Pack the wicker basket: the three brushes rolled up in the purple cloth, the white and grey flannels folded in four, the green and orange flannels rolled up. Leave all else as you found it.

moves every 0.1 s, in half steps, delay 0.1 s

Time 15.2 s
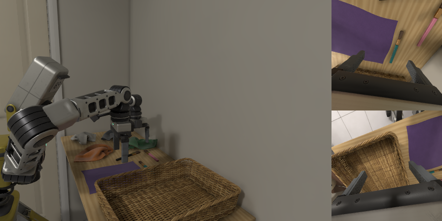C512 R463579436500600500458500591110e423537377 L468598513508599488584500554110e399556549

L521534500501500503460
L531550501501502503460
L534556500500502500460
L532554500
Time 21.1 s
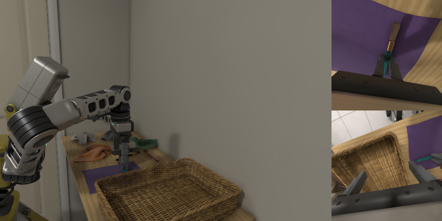C512 R463579436500600500458500591110e423537377 L455626499507599488588499548013e399567556

hold
hold
hold
L500500500500500500513
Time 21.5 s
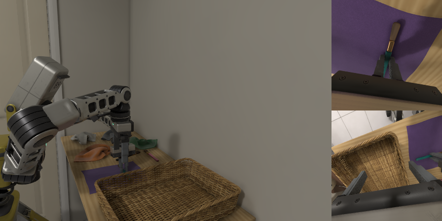C512 R463579436500600500458500591110e423537377 L454628499507599488588500548013e399567556

hold
hold
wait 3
L500498500
L501480503
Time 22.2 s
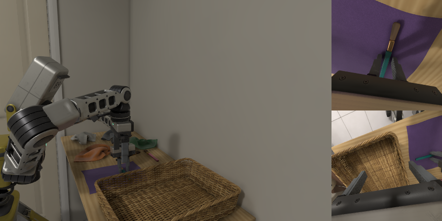C512 R463579436500600500458500591110e423537377 L454628499507599488588500548026e399567556

L502460508500500500504
L508458518
L515468531
L517474539
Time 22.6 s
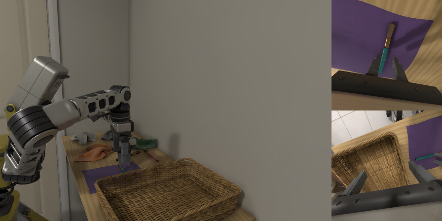C512 R463579436500600500458500591110e423537377 L456621501507599488588500548030e398564556

L519476540
L526486548499500497500
L532496561498498495503
L536500568499498493500e487506520
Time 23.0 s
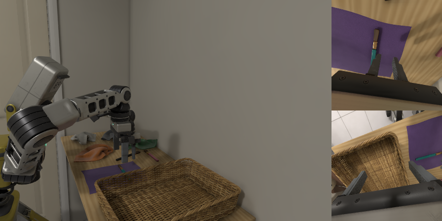C512 R463579436500600500458500591110e423537377 L461617512509599487588499548030e397564559

L536500568500498491500e489504517
L536498568499498490500e490508518
L536500568498498492500e495510513
L537500566499498493500
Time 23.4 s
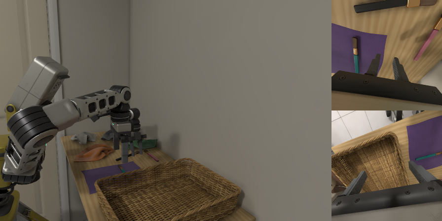C512 R463579436500600500457500591110e423537377 L468617527515598486587494549033e394566563

L537500566499498493500
L537498566498498492500
L535500565498498492500
L531512551501498494500
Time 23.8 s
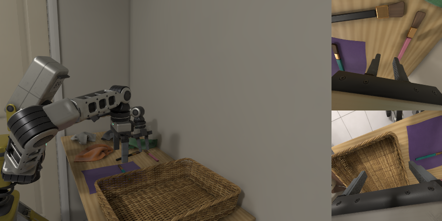C512 R463579436500600500458500591110e423537377 L476617541520597485586490551033e395569564

L525522537
L523526533
L522528530500500500500
L518532517
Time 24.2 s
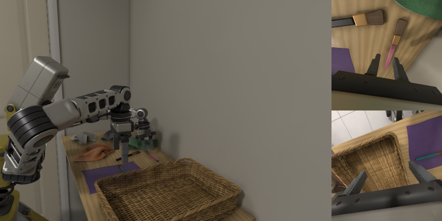C512 R463579436500600500458500591110e423537377 L482621550522596485585488551033e397573562

L513534505
L506528501
L502520501
L500510500
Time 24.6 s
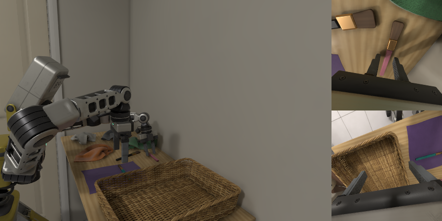C512 R463579436500600500458500591110e423537377 L484628551522596485585488551033e400577559

L500504500
hold
hold
L500502500500500500493
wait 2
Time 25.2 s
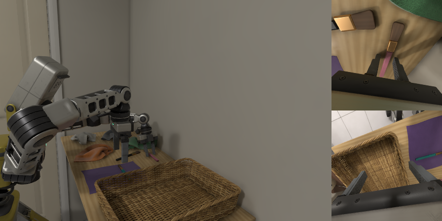C512 R463579436500600500458500591110e423537377 L484629552522596485585488551026e400578559

L500500500500500500493
hold
L500500500500500500493
hold
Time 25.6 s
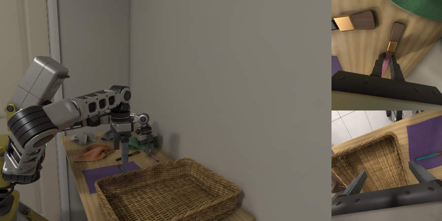C512 R463579436500600500458500591110e423537377 L484629552522596485585488551014e400578559

L500500500500500500495
hold
L500500500500500500495
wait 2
L500474496
L497450489e495468497
L489452471
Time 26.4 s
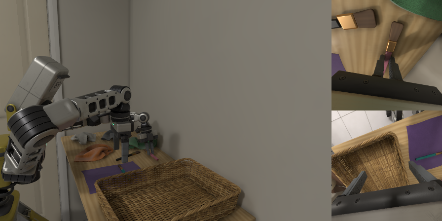C512 R463579436500600500458500591110e423537377 L484625551522596485585488551014e400577559

L479472454496500503500
L475482445495502504500
L475482445497502505500
L476484444498504504500
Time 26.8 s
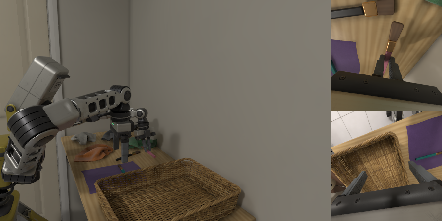C512 R463579436500600500458500591110e423537377 L480619541520597484586491551014e398572561

L476486444498504504500
L475492443497502505500
L472500439497502505500e499488497
L471506436498502504500
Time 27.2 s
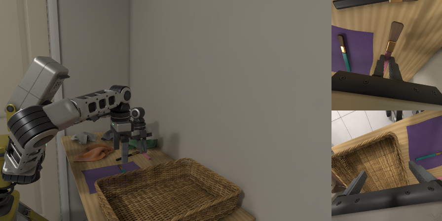C512 R463579436500600500458500591110e423537377 L474617528517597482587494549014e397569561

L470508438498502504500
L472506439497502505500
L473506437497502505500
L471506436498504504500
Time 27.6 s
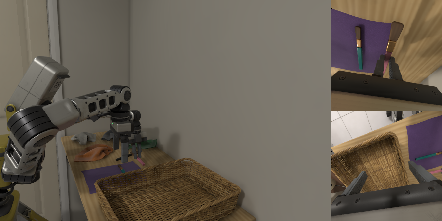C512 R463579436500600500458500591110e423537377 L468618515513597480588498548014e397568560

L470508438498504504500e504492489
L469522444
L469536453
L479536472
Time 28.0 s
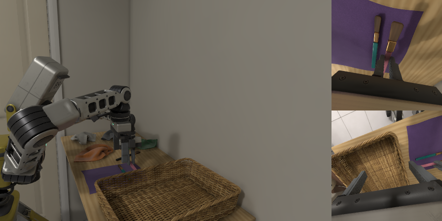C512 R463579436500600500458500591110e423537377 L461622502511597479589500546014e398567558

L491522491
L496510498
hold
hold
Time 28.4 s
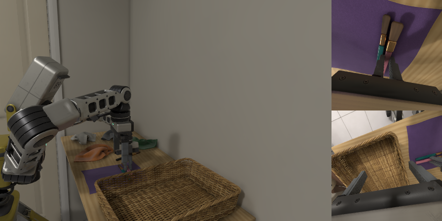C512 R463579436500600500458500591110e423537377 L459626499511597479589500546014e399569558

hold
L500500500500500500510
L500500500500500500509
hold
hold
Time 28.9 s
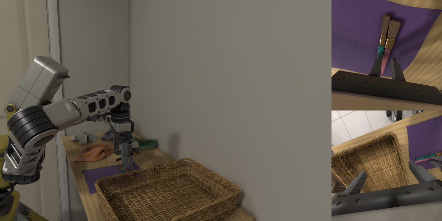C512 R463579436500600500458500591110e423537377 L459626499511597479589500546023e399569558

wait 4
L500490500
L498472504
L497464514503508499510
L494474531505522498500
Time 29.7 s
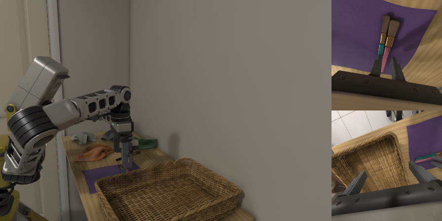C512 R463579436500600500458500591110e423537377 L459622500511597479589500546023e398568558

L495484543507532499500
L493486546510534499500e488492514
L492488544510534499500e489490512
L494486545510534499500e488494514
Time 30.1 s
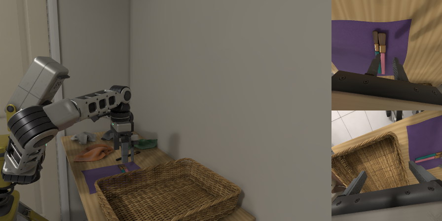C512 R463579436500600500458500591110e423537377 L458618509508598483597496524033e396566561

L494486545508536498500e488494514
L494486545509536496500
L493494546510534499500
L493504546509534500500
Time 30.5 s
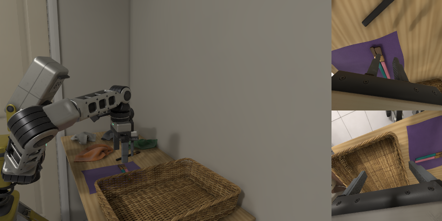C512 R463579436500600500458500591110e423537377 L456615519506599488600494497033e393565564

L495512547506534501500
L495512547506534501500
L495512547506534501500
L495514547506534501500
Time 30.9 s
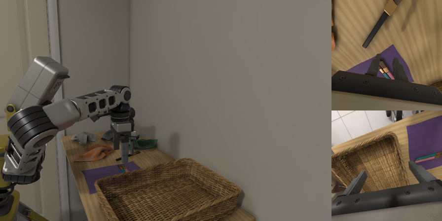C512 R463579436500600500458500591110e423537377 L455617529503600492596495471033e391567568

L494514549506534501500
L495512547507534499500e488500514
L493512546507534499500
L493512546506536501500
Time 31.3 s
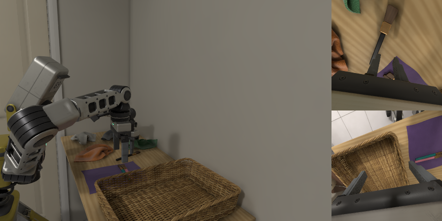C512 R463579436500600500457500591110e423537377 L453620539501600497585498447033e388569571

L495522543506528501500
L495536529
L496540516
L499530506
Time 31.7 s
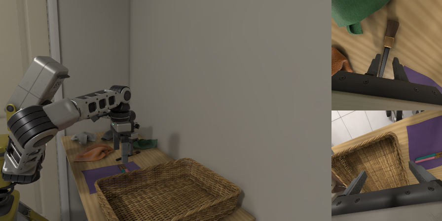C512 R463579436500600500458500591110e423537377 L452626547500600500576500435033e385571574

L500516500
L501506498
hold
hold
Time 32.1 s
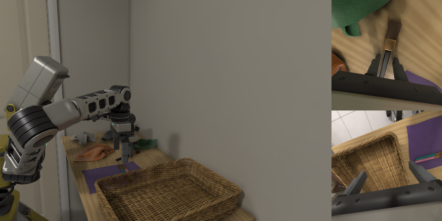C512 R463579436500600500458500591110e423537377 L452630548500600500576500435033e385573575

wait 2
L500498500500500500493
hold
L500500500500500500493
L500500500
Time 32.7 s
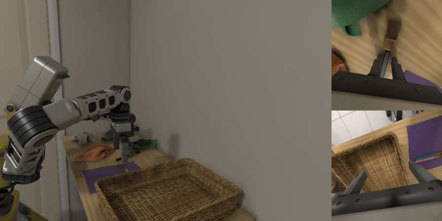C512 R463579436500600500458500591110e423537377 L452629548500600500576500435021e385573575

L500500500500500500493
hold
L500500500500500500495
hold
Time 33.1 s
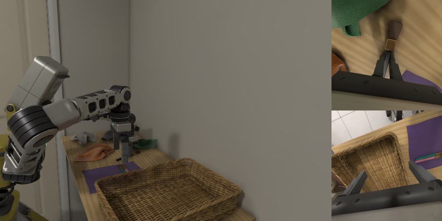C512 R463579436500600500458500591110e423537377 L452629548500600500576500435014e385573575

L500500500500500500495
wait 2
L502470488
L505446475e509470484
L505454466500488500500e510472482
L502478463500474500500e514484483
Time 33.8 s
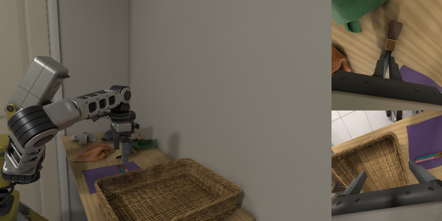C512 R463579436500600500458500591110e423537377 L453623545500600500576500435013e386570573

L504490459500470500500e514488483
L504490459500470500500
L503490458500468500500
L503490458500468500500
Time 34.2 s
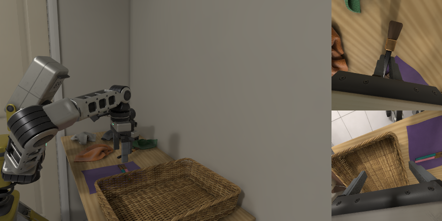C512 R463579436500600500457500591110e423537377 L454620536500600500588500452013e389567569

L503490458500468500500
L504490459499468502500
L504490459499468502500
L504490459500470500500
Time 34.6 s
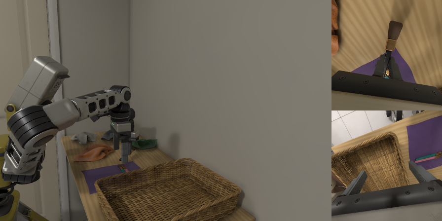C512 R463579436500600500458500591110e423537377 L454618527500600500597500475013e393565565

L503496458501470498500
L502504460498468499500e513490477
L503508461500468500500
L505506462500468500500
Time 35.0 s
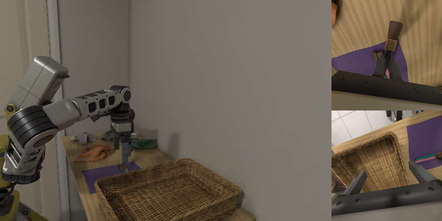C512 R463579436500600500458500591110e423537377 L455617518500600500600500498013e396564560

L503506461500468500500
L502506460500468500500
L503506461500470500500
L503506461498470499500
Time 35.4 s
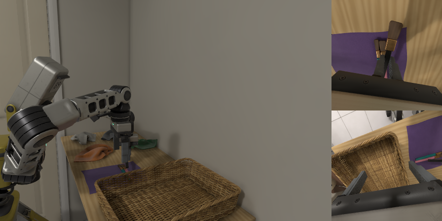C512 R463579436500600500458500591110e423537377 L456618509500600500597500523013e399563554

L503508461498468499500
L503510461500470500500
L503520470500482500500e514502475
L504532480500494500500e509506484
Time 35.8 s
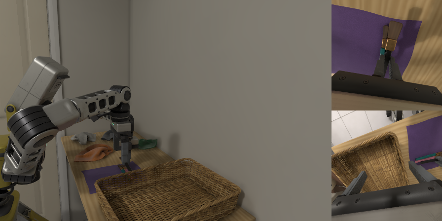C512 R463579436500600500458500591110e423537377 L456620501500600500590500545013e402563549

L503530490
L500520496
L500510500
hold
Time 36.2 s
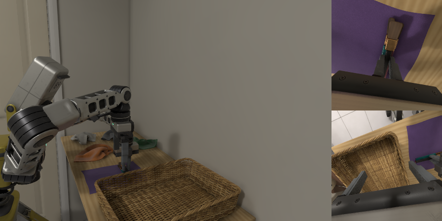C512 R463579436500600500458500591110e423537377 L457626498500600500588500547013e404565546

hold
hold
L499498502500500500511
hold
L500500500
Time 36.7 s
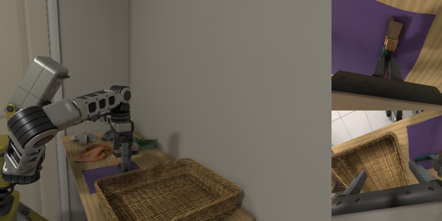C512 R463579436500600500458500591110e423537377 L457626498500600500588500547018e404565547

hold
hold
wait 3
L500496500
L499478502
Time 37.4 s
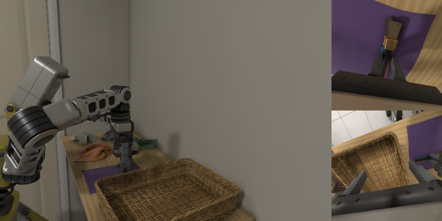C512 R463579436500600500458500591110e423537377 L457626498500600500588500547024e404565547

L498462508500500500503
L500466530
L503478552
L505486562
